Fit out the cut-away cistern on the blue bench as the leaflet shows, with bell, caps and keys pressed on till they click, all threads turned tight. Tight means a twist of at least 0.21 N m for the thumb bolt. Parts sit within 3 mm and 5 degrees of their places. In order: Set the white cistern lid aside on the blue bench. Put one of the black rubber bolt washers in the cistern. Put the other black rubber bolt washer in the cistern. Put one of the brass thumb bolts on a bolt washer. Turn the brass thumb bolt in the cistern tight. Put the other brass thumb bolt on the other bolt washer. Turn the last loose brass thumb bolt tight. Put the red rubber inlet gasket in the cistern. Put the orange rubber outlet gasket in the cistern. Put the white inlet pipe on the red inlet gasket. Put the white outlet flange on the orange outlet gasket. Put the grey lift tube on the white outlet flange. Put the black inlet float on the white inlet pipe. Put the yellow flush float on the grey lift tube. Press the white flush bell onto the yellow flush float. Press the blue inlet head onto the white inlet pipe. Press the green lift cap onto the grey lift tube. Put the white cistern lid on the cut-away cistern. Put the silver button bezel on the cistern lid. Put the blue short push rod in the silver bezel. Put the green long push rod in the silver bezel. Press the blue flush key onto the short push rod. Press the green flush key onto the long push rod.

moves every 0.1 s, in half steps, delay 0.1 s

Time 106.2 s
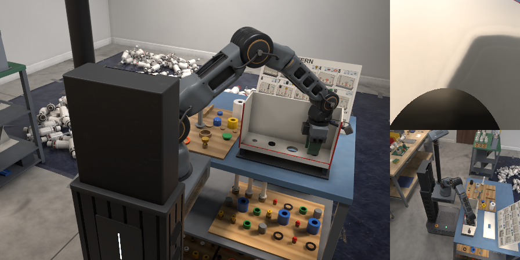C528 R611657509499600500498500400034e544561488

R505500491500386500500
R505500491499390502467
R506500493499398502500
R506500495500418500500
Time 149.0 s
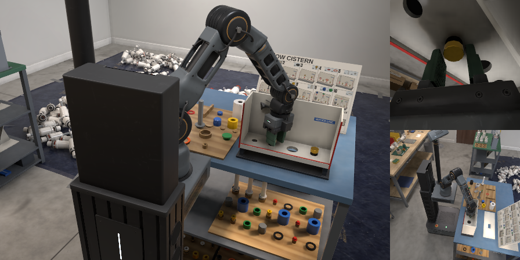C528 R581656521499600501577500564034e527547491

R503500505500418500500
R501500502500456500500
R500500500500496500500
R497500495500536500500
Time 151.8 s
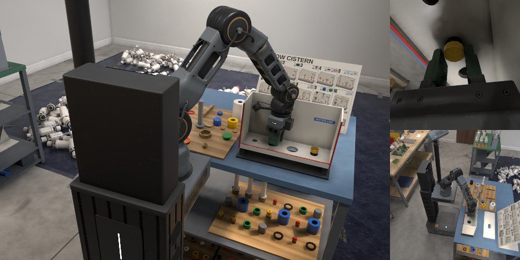C528 R582656522499600501549500587028e527548492

R499500498500496500500
R497500495500536500500
R493500494500568500495
R492500493498596499500
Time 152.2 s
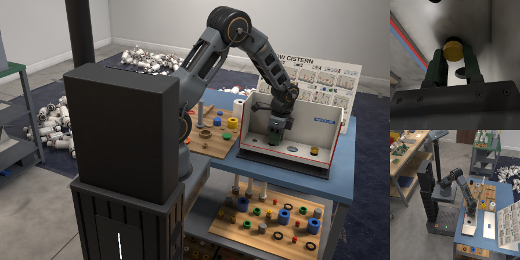C528 R582656522499600501553500585027e527548492

R492500493500614500500
R489500495500622500500
R490500497500624500500
R490500499500624500500
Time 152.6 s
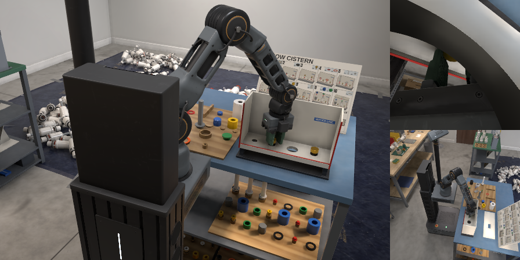C528 R580656520500600501598500520027e526547491

R491500502500622500500
R493500504500622500500
R494500507500616500500
R499500504500576500500
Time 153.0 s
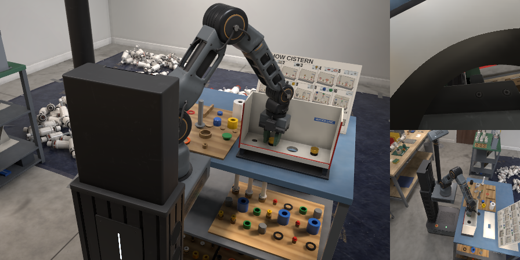C528 R577656521501600501579500438027e525546491

R502500501500530500500
R504500499
hold
R500500500
hold
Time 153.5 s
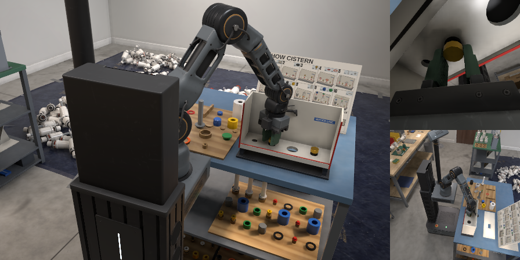C528 R577656521500600501562500422027e524546491

hold
hold
R502500499500502500510
R504500499500502500506
R505500497500494500500
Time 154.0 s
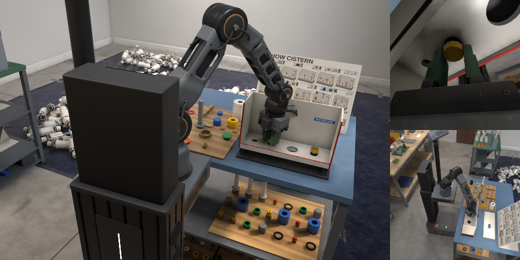C528 R577656521500600501562500421027e524546491

R507500498500478500500
R505500497500440500500
R506500495500402500500
R508500494500382500500
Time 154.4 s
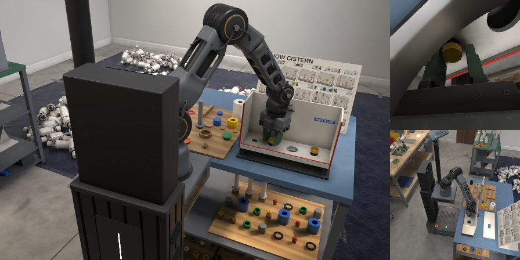C528 R578656521500600501576500435033e525546491

R509500497500378500500
R510500501500378500500
R510500503500378500500
R509500505500376500500
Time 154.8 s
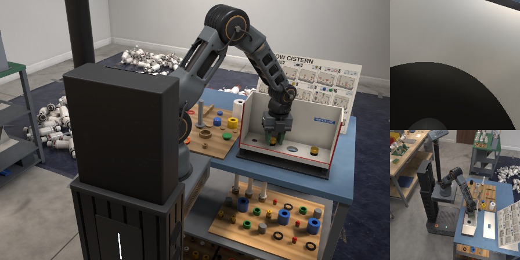C528 R580656520500600501599500515033e526547491

R507500506500382500490
R507500506500396500500
R505500506500420500500
R501500502500458500500
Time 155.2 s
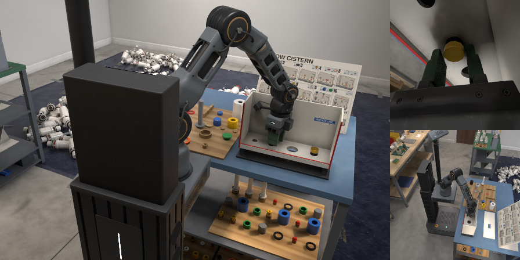C528 R581656521499600500556500583033e527548492

R500500500500494500500
R495500494500536500500
R493500494500568500500
R492500493500596500495
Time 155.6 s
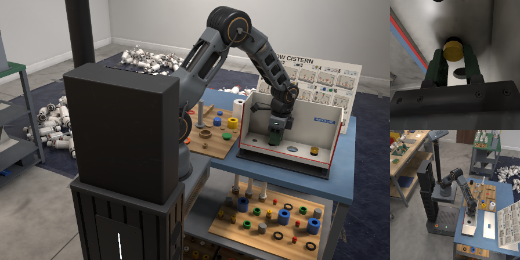C528 R582656522500600500548500588028e527548492

R492500493500614500500
R489500495500622500500
R490500497500624500500
R490500499500622500500
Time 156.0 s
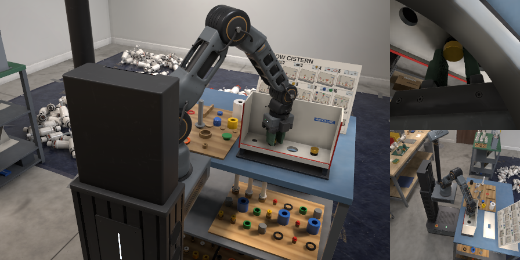C528 R580656520500600501595500530027e526547491

R491500502500624500500
R493500504500622500500
R496500507501616498500
R499500504501576498500
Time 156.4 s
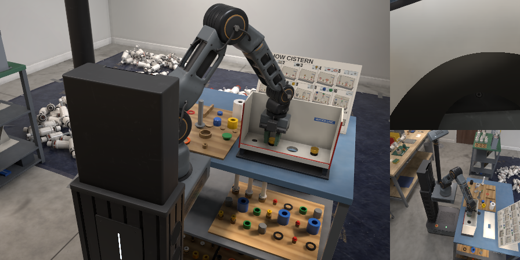C528 R578656521500600501584500446027e525546491

hold
R504500499500504500500
hold
hold
R500500500500500500500
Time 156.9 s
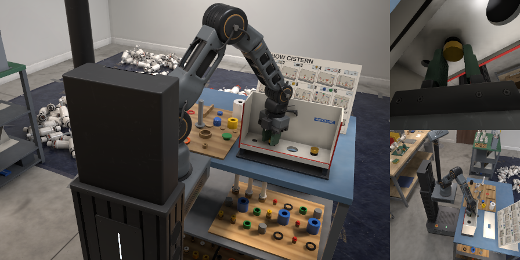C528 R577656521500600500562500421027e525546491

hold
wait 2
R502500499500500500510
R504500499501500498506
R505500497501494498500
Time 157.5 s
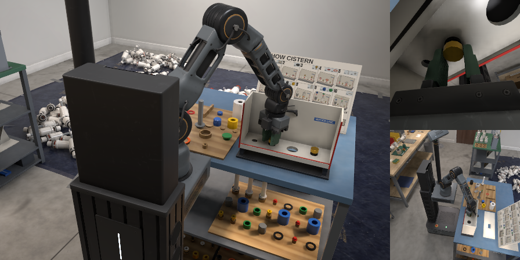C528 R577656521500600500562500421027e524546491

R505500497500480500500
R505500497500440500500
R507500496500402500500
R507500496500382500500
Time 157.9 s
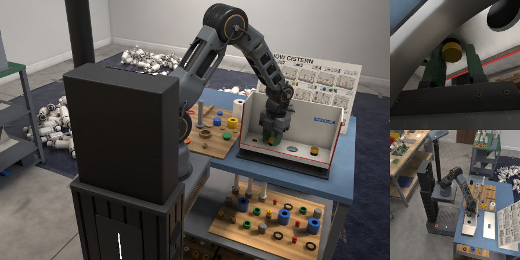C528 R578656521501600501576500435033e525546491

R509500498500378500500
R510500501498378499500
R510500501498380499500
R507500504500376500500
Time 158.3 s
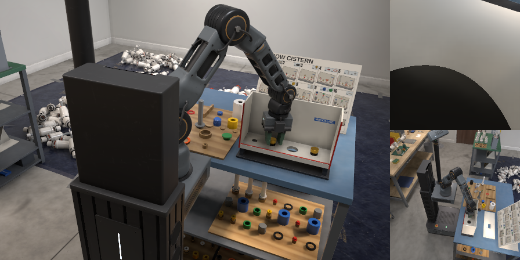C528 R580656520500600501599500515033e526547491

R507500506500382500467
R507500506500396500500
R505500506500420500500
R501500502500456500500
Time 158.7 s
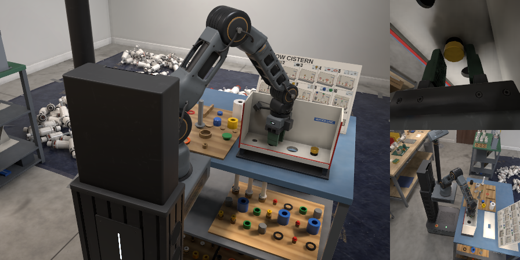C528 R581656521500600500556500583033e527548492

R500500500500490500500
R497500497500508500500
R497500497500514500500
R497500497500526500500
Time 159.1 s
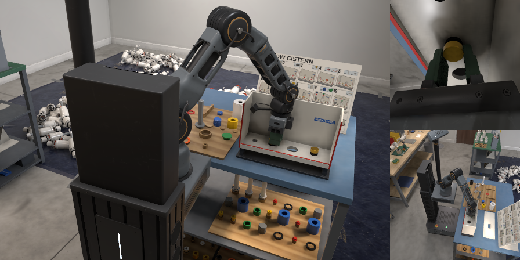C528 R582656522500600501541499591027e527548492

R495500494500542500500
R495500494500550500500
R495500494500552500500
R495500496500554500500
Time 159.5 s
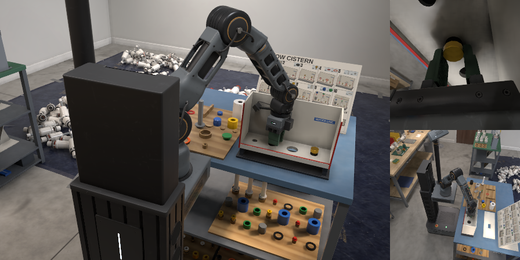C528 R581656521500600501562499578027e527548492

R495500496500554500500
R495500496500552500500
R497500497500552500500
R496500499500552500500
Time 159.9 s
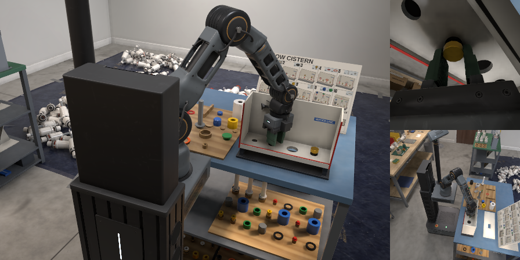C528 R581656521500600501587499550027e526547491

R496500499500550500500
R496500499500550500500
R496500499500552500500
R496500501500552500500
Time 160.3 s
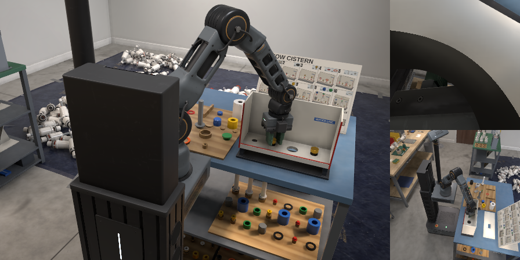C528 R580656520500600500599500515027e526547491

R498500501500550500500
R498500501500550500500
R498500501500550500500
R499500502500552500500
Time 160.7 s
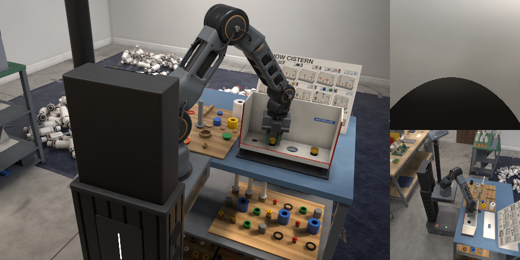C528 R579656520500600500598500479027e525547491

R499500502501550498500
R499500502501550498500
R499500502501550498500
R501500502501552498500
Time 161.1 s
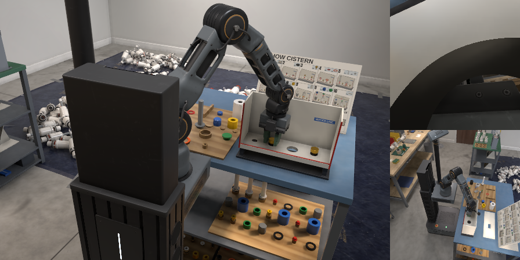C528 R578656521500600500584500445027e525546491

R501500502501548498500
R504500501501532498500
hold
R504500499
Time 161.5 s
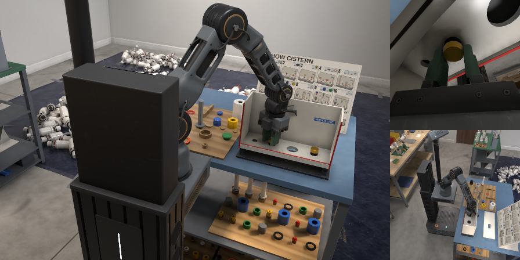C528 R577656521500600500562500422027e525546491

hold
R500500500500500500500
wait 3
R502500499500500500510
R504500499500498500507
R505500497500492500500
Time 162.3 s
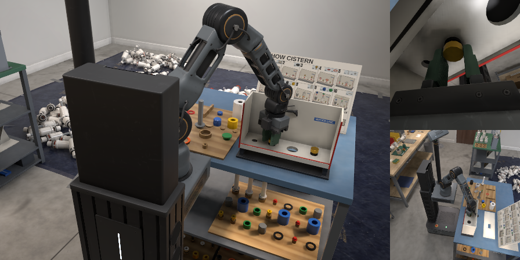C528 R577656521500600500561500421027e524546491

R507500498500478500500
R505500497500440500500
R506500495500402500500
R508500494500382500500
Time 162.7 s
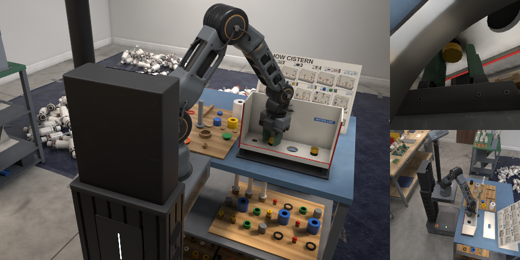C528 R578656521501600500576500435034e525546491

R509500497499378502500
R510500501499376502500
R510500503500378500500
R509500505502380501500
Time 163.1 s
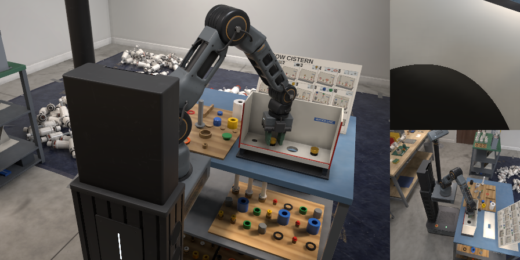C528 R580656520499600500599501516034e526547491

R508500507502380501466
R507500506500396500500
R503500505500420500500
R499500502500458500500
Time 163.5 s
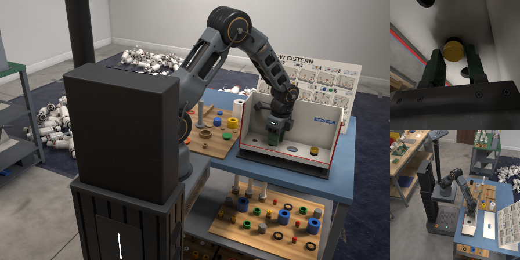C528 R582656521499600500555500584032e527548492

R498500499500492500500
R497500497500508500500
R497500497500512500500
R497500497500526500500
